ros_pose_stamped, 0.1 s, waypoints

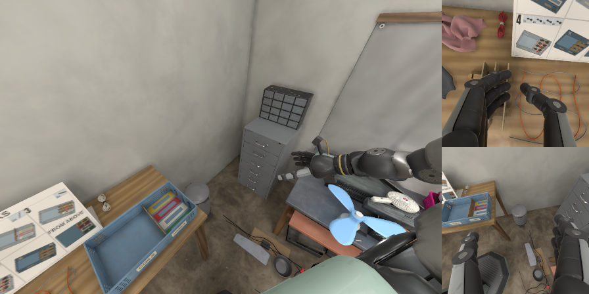R 399 -393 407, 68 38 -62, 43 -90 -8, 126, tips 0 -75 145, 23 74 147, 0 74 147, -23 74 147. L 314 722 157, 51 30 -81, 51 -86 0, 15, tips 0 17 145, 23 -15 146, 0 -16 146, -23 -15 146. Base. Camera 131 -27 815, 73 -26 -64, -33 -94 0
right_pose: {position: {x: 0.3995, y: -0.3933, z: 0.4066}, orientation: {x: -0.882, y: -0.185, z: -0.413, w: 0.131}}
right_gripper: {position: 0.1261}
right_thumb: {thumb_x: 0.0000, thumb_y: -0.0753, thumb_z: 0.1451}
right_index: {index_x: 0.0230, index_y: 0.0736, index_z: 0.1467}
right_middle: {middle_x: 0.0000, middle_y: 0.0736, middle_z: 0.1467}
right_ring: {ring_x: -0.0230, ring_y: 0.0736, ring_z: 0.1467}
left_pose: {position: {x: 0.3138, y: 0.7216, z: 0.1570}, orientation: {x: -0.917, y: -0.251, z: -0.300, w: 0.079}}
left_gripper: {position: 0.0152}
left_thumb: {thumb_x: 0.0000, thumb_y: 0.0173, thumb_z: 0.1445}
left_index: {index_x: 0.0230, index_y: -0.0154, index_z: 0.1464}
left_middle: {middle_x: 0.0000, middle_y: -0.0156, middle_z: 0.1464}
left_ring: {ring_x: -0.0230, ring_y: -0.0154, ring_z: 0.1463}
base: {forward: 0.0000, left: 0.0000, turn_left: 0.000}

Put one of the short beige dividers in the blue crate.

right_pose: {position: {x: 0.4005, y: -0.3941, z: 0.4059}, orientation: {x: -0.882, y: -0.185, z: -0.413, w: 0.131}}
left_pose: {position: {x: 0.2923, y: 0.7458, z: 0.1437}, orientation: {x: -0.921, y: -0.253, z: -0.286, w: 0.079}}
left_gripper: {position: 0.0151}
left_thumb: {thumb_x: 0.0000, thumb_y: 0.0168, thumb_z: 0.1444}
left_index: {index_x: 0.0230, index_y: -0.0161, index_z: 0.1464}
left_middle: {middle_x: 0.0000, middle_y: -0.0159, middle_z: 0.1463}
left_ring: {ring_x: -0.0230, ring_y: -0.0158, ring_z: 0.1463}
base: {forward: 0.0004, left: -0.0009, turn_left: 0.000}
